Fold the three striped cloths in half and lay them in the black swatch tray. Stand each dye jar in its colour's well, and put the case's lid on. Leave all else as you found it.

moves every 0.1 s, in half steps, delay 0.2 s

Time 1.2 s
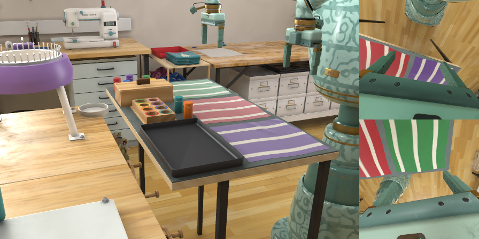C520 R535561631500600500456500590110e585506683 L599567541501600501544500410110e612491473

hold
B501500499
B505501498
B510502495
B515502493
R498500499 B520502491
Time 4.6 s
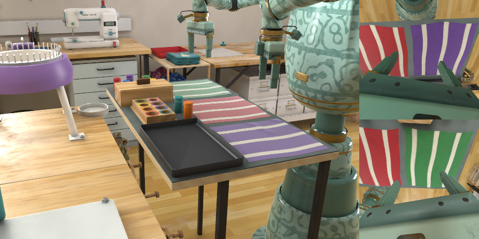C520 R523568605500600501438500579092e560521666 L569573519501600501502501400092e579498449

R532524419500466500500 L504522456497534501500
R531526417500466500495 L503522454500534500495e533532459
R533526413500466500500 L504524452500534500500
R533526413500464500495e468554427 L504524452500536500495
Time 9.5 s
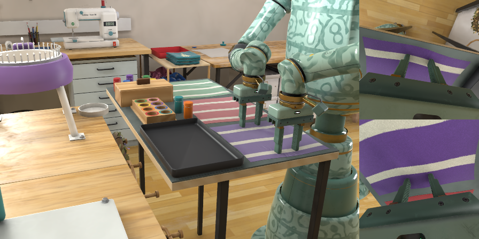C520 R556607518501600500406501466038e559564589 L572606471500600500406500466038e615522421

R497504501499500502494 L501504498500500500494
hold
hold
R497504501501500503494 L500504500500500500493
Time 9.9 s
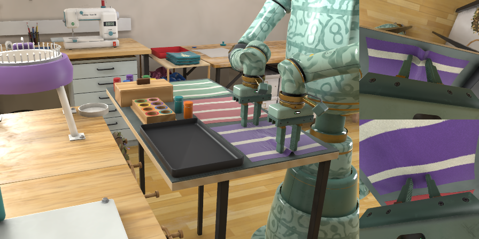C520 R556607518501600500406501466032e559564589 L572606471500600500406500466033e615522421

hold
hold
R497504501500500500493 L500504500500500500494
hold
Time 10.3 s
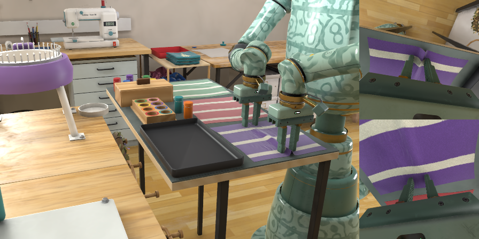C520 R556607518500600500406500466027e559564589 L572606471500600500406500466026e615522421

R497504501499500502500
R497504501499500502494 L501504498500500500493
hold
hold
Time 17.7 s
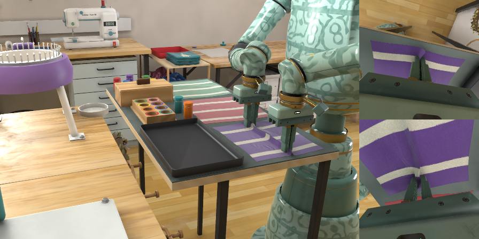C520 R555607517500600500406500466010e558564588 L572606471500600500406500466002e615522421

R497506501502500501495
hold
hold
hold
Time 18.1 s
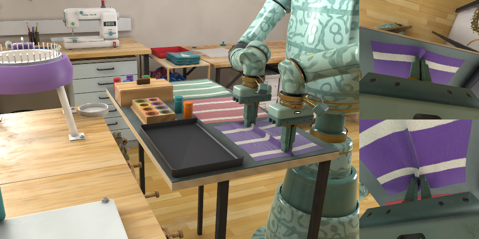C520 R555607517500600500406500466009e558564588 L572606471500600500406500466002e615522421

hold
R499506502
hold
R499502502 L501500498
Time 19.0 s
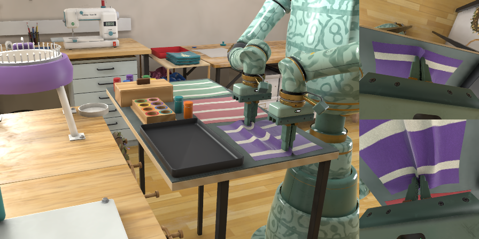C520 R555605517500600500406500466007e557563588 L572604471500600501406500466002e615521420

R499464502 L500464500
R499462502 L500462500
R499462502 L500462500
R499464502e465464501 L500464500
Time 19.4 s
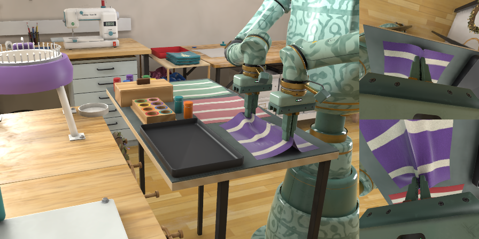C520 R555596517500600500406500466007e552558587 L572595471500600501406500466002e616516419

R498464503e463458500 L498462499
R496462502 L496462500
R493458501499500502500 L492460498
R489456499 L490456497499500502500
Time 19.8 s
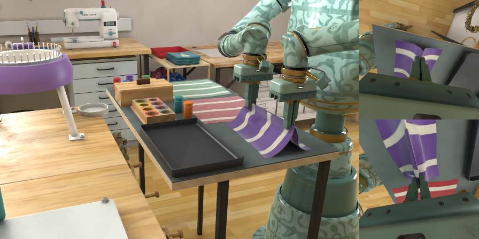C520 R554588517500600500406500466007e545550586 L571587471500600501406500466002e616511418

R485456498 L486456497
R483456497501500503500 L482456495498500503500
R479458497500500504500 L480458495
R479462497 L478462494498500503500
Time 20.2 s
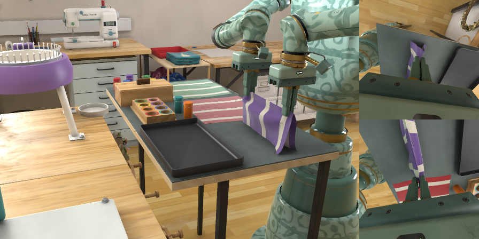C520 R552579517499600499406499466007e540542585 L568578471498600500406499466002e616506418

R477468496499500502500e480462498 L476468493
R475476495498500503500 L476474493498500503500
R473484494499500506500 L474482492497500505500
R470488492499502506500 L471488490497500505500
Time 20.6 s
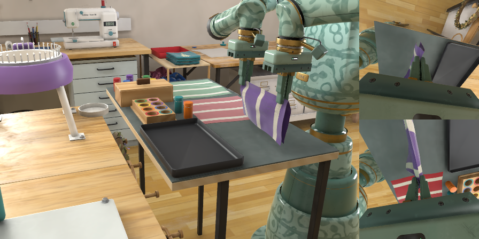C520 R547571515497600498406496466007e536534584 L563570470496600499406496467002e615502418

R466490492499500506500 L467492490496500507500
R459492491498500508500 L460494489495500509500
R452492487496500511500 L453494485497500510500
R448494486496500511500e507512492 L449494485496500511500
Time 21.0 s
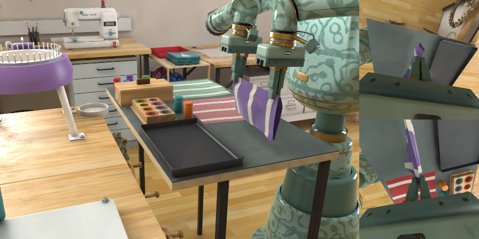C520 R540568514492600497406492466007e535533584 L556567468492600497406491467002e612502420

R446494485496500511500e510516490 L449494485496500511500
R446496485496500511500 L447496484495500513500
R446494485495500513500 L445496483495500513500
R447496484497500514500 L447496484495500513500
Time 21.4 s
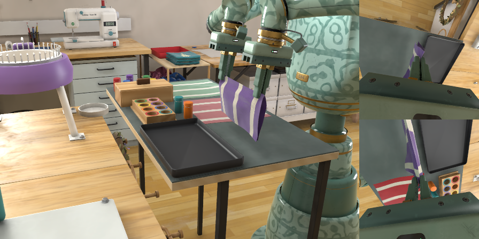C520 R529567510484599494407483467007e537535582 L545566464484599495407483467002e609502421

R451496486498500512500 L452496484496500511500
R454496488496500511500 L456498484496500511500
R460496489496500511500 L460498489496500511500
R468498491497500510500 L468498491495500509500
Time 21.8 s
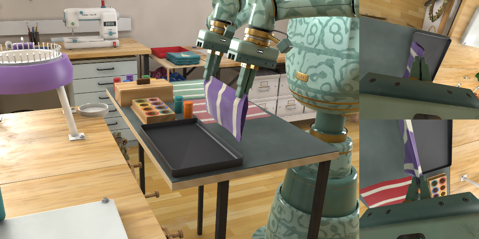C520 R518566507476597492409475467007e538535579 L534565461476597492409475468002e605504423

R478500494 L479498493
R489500499
L498500499499500502500
hold
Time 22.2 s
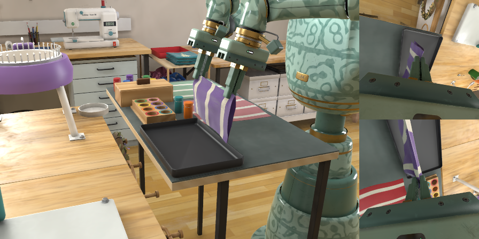C520 R512566505472595490410470468007e539535578 L528565459471595490410470468002e603504424

hold
hold
hold
hold
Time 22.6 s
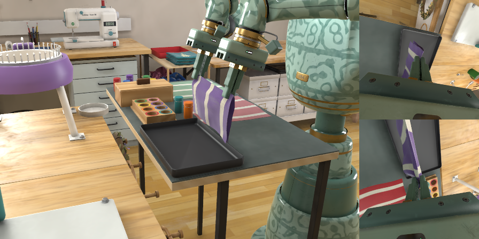C520 R511566505471595490410469468007e539535578 L528565459471595490410469468002e604505424

hold
R482500495498500503500 L483502493498500503500
R462502485498500508500 L464502486498500508500
R449504480496500511500 L451504481497498510500
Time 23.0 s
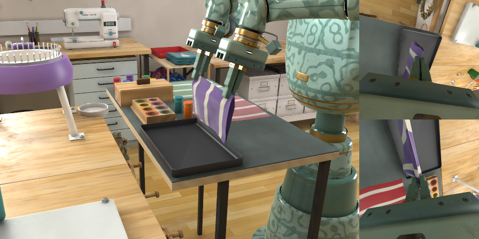C520 R511566505471595489411469468007e539535578 L527565459470595490410469468002e603505425

R443504479495500513500 L444506477495500513500
R441506478495500513500 L439506477494500515500
R439508477495500513500 L438508476494500515500
R439508477496500516500 L438508476494500515500
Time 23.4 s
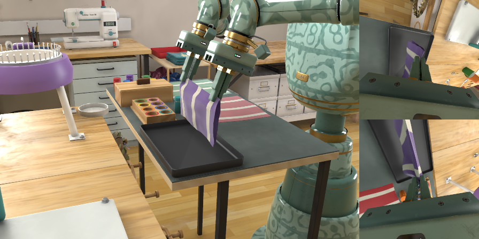C520 R500567501464592487413461469007e539533574 L516566455464592487413461469002e599508428

R443510479496500516500 L441510478494500515500
R450510483495500513500 L451510481495500513500
R456510484495500513500 L459512483495500513500e485510514
R467512488496500511500 L467512488496500511500
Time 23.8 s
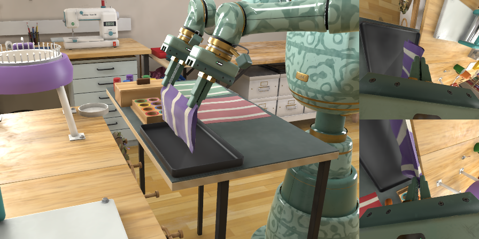C520 R487570496455588484417452470007e540530570 L503569450455588484417452471002e594512432

R482512492496500507500 L480512491497500510500
R493514496497500505500 L492514498
R500518500497500505500 L500516500498500503500
R505520503 L505520503498500503500
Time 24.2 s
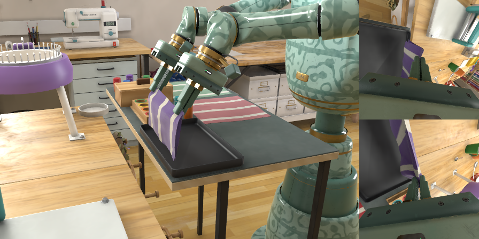C520 R481572494449584482421446472007e541530568 L497572448449584482421446472002e593514433

R508522502498500503500 L508522502498500503500
R510522503 L510522503498500503500
R513522505501500503500 L513522505
R517520507500500504500 L516520504500500504500
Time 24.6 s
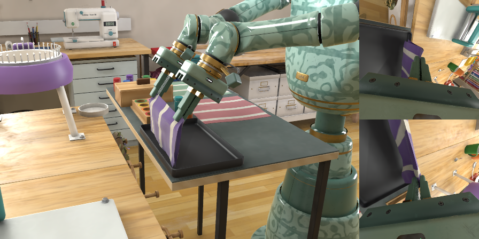C520 R482577494447582481422443472007e541534570 L498577448447583481422444473002e594517433

R520520509498500503500 L521520507
R527520509499500502500 L527520509498500503500
R531518511498500503500 L531518511
R534520513 L533520512499500502500
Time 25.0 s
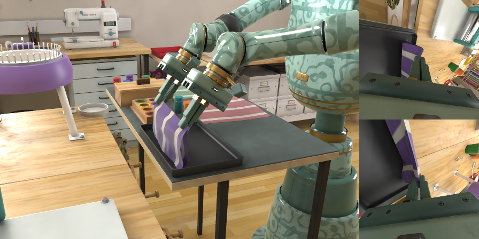C520 R486582495445581480424441473007e542538574 L502581449445581481424442473002e597519431

R532520513499500502500 L533520512499500502500
R530522512 L531522511498500503500
R529524510499500502500 L529524510
R528526511 L529526510
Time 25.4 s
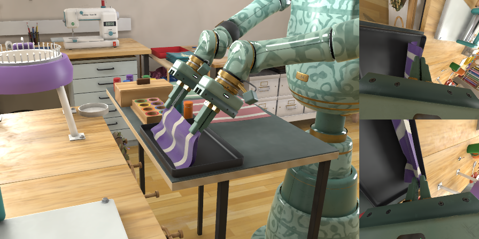C520 R493587498443580479425440473007e543544579 L509586452443580480425440473002e601522429

R526526510501500503500 L529526510501500503500
R525526509 L525524509
R523524508 L524524507
R523522508 L521522507
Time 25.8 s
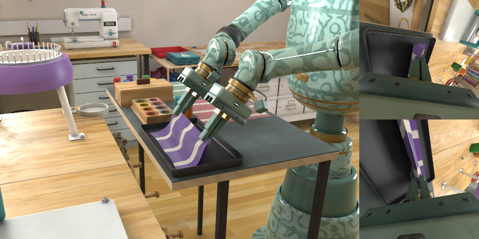C520 R498593500442579479426439473007e546549582 L515592454442579480426438473002e605526428

R520520509 L521522507e505506499
R520518509 L521518507
R519518506 L519516506
R518516505 L518518505
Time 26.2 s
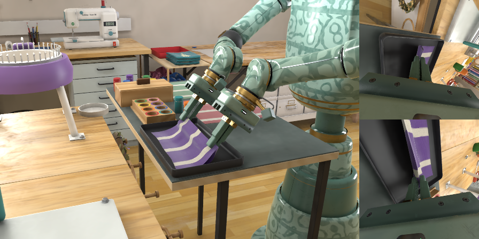C520 R503597502442579479426438473007e548552584 L520597456442579480426438473002e607528427

R516514504 L516516504
R511512504 L511512504
R509508505 L508508502
R505504503
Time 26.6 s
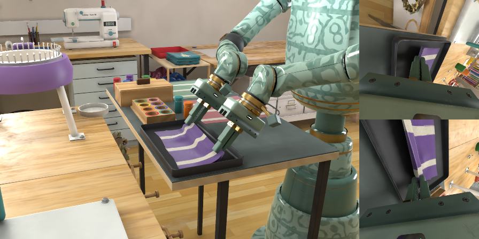C520 R507601503442579479426438473007e549554585 L523600457442579480426438473002e608530427

L502500501
hold
hold
R500500500500500500507 L502498501500500500512
hold
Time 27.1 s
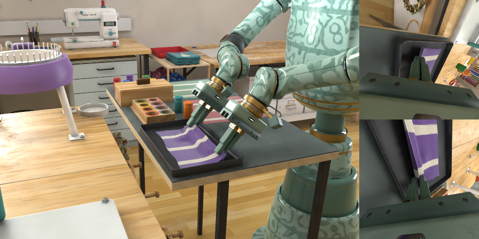C520 R507602503442579479426439473007e549555586 L524601457442579480426438473002e609530427

hold
L500500500
R502498501500500500510 L500500500500500500510
R502496501 L502498501
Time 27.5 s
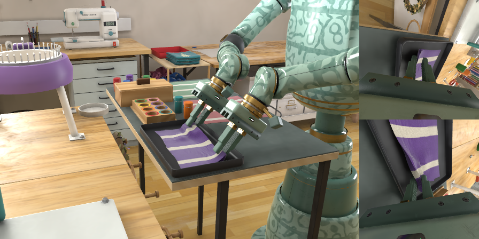C520 R507602503442579479426439473014e549555585 L524601457442579480426439473014e609530427

R505494503 L506494501
R511490504 L511488504
R518482508 L517482507
R522474510 L523476508
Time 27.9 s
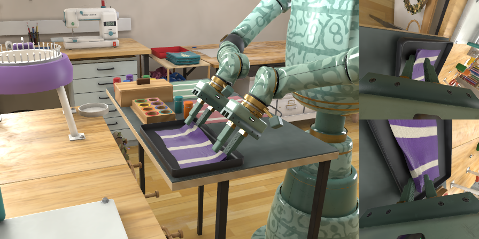C520 R508601503442579479426439473024e550555586 L525600457442579480426439473024e609530426

R526468510499500497503e499502511 L526468510499500497503
R529464510500500496500e497500505 L528462511501500494500
R523470508503500495500 L523468508
R511486504 L512486502
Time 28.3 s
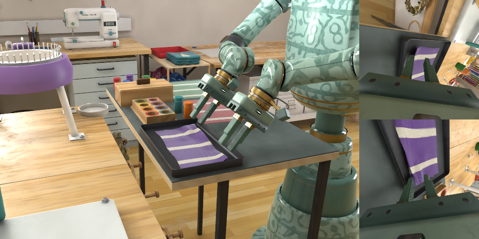C520 R513595505443580479425439473027e549556588 L530595459443580480425440473027e612527424

L502496501501500498500
hold
hold
R500498500
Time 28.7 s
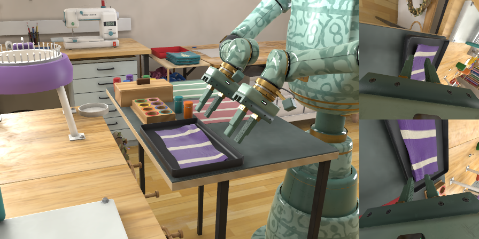C520 R515593506445581480424441472027e550556588 L532592460445581481424441473027e613525423

hold
hold
hold
R499502502502502492500 L498502499502500492500
R496506502505502482497 L496506500505500482497
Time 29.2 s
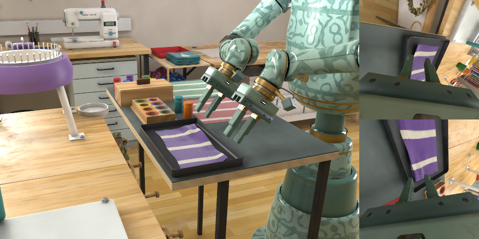C520 R515592506445581480424441472027e550556588 L532592460445581481424441473027e613525423

R494508503508500477500 L494508499508498477500
R494510503509500475500 L493510496508498474500
R495510504510500474500 L492510498509500473500
R496510502510498474500 L492512498510500474500
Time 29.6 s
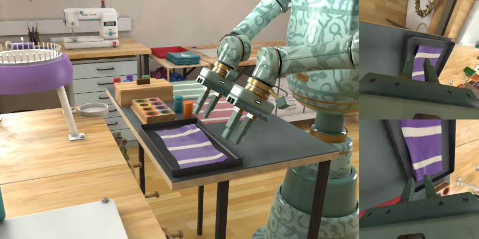C520 R514594507458590485416456470024e549554585 L530594459458590485416456470024e608523425

R495512501508500474500 L492512498510500474500
R495512501508500477500 L494512499508500477500
R496512502506500481500 L494512499505500482500
R496512502504500489500 L494512499504500489500
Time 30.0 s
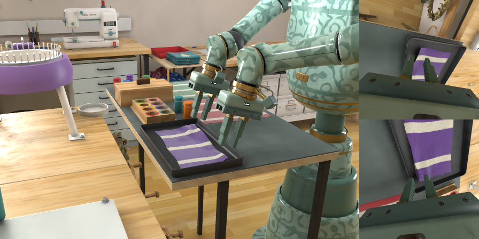C520 R513597507476597492409475467024e548550580 L529596459476597492409475467024e601522428

R497514501503500495500 L496514500502500492500
R496516500502500497500 L497516498
R497520498 L497518498501500498500
R498520499 L498520499
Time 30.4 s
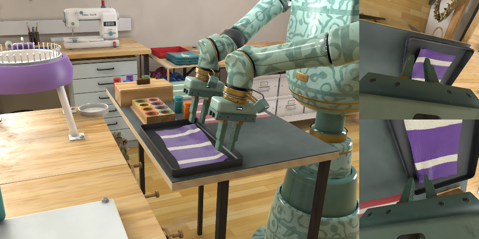C520 R512601507483598494407482467024e548549577 L527600459483598494407482467024e598523431

R500518500500500500500 L498518499
R500514500 L498514499
hold
hold
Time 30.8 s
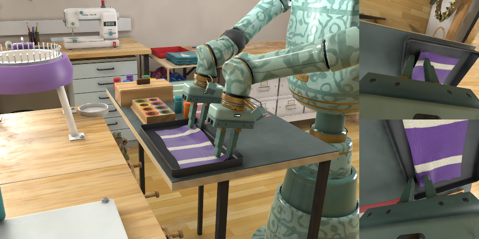C520 R512605507483598494407482467024e548550576 L527604458483598494407482467024e598526433

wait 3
L502498501
R500500500
hold
hold
R500500500500500500495 L500500500500500500495
R500500500500500500490 L500500500500500500490
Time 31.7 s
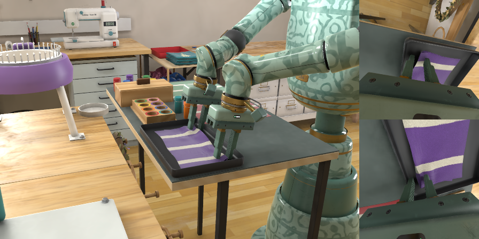C520 R511605507483598494407482467024e549550576 L527604458483598494407482467024e598526433

L497500501
R497500501500500500493 L497500501500500500493
R497500501500500500493 L497500501500500500493
R498500499500500500495 L498502499500500500495
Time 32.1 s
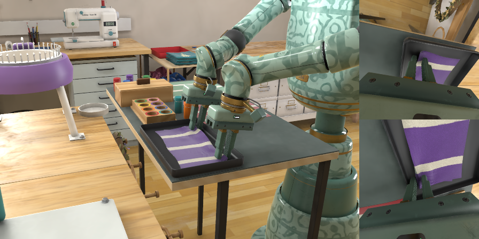C520 R511605507483598494407482467003e549549576 L526604458483598494407482467004e597526433

hold
hold
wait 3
R498492499 L498492499
R494482499499500502500 L497484498499500502500e498484496
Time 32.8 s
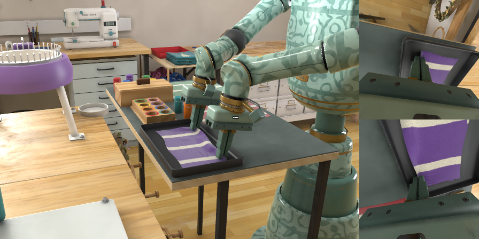C520 R511605506483598494407482467002e549549576 L526604458483598494407482467002e597526433

R489474496497500505500 L495474497497500505500
R487470495496500507500 L492468498497500505500
R485466494498500508500 L490466497498500508500
R483464493498500508500 L487464495498500508500
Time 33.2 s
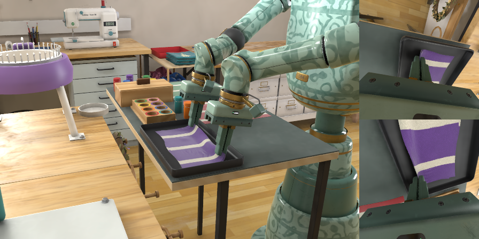C520 R509600506480598493408479467002e547548576 L524599458481598493408479467002e597523432

R482462492498500508500 L486462492498500508500
R479462493498500508500 L485462494498500508500
R479462493497500510500 L482462495497500510500
R477462492496500511500 L480460491496500511500
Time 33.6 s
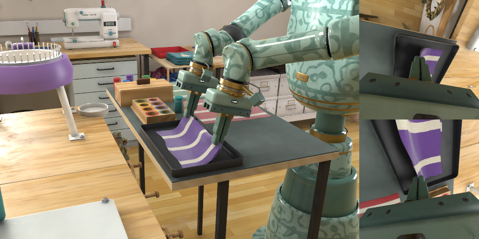C520 R504592504475596491409473468002e545545575 L521592456475596491409473468002e598519430

R474458490495500513500 L475458491495500513500
R470456488495500513500 L471456490495500513500
R469456489495500513500 L469456489495500513500
R469458489495500513500 L467458488495500513500
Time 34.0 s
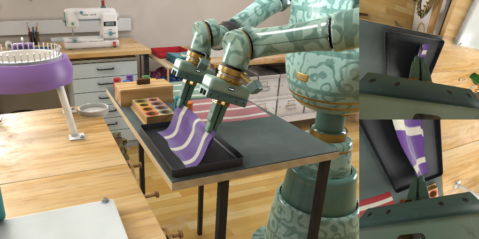C520 R498584501466593488412464469002e543541574 L516583454466593488412464469002e598516429

R469466489495500513500 L469466489496500511500
R472472489496500511500 L470472488496500511500
R474478490497500510500 L472478489496500511500
R474482490497500510500 L474482490497500510500
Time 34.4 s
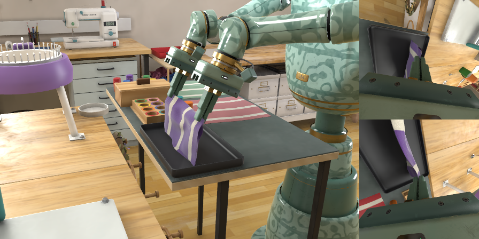C520 R492576499458589485416455470002e542537573 L509575451458590485416456470002e597514430

R474486490497500510500 L473486491497500510500
R474486490497500510500 L473486491497500510500
R475488491498500508500 L475488491498500508500
R479490493498500508500 L478490490496500507500
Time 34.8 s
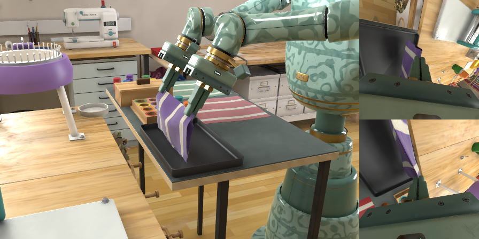C520 R486573497452586483419449471002e541534571 L503572449452586483419449471002e595514431

R482492495497500505500 L482492495497500505500
R487494495498500503500 L488494498
L494496499501500503500
hold
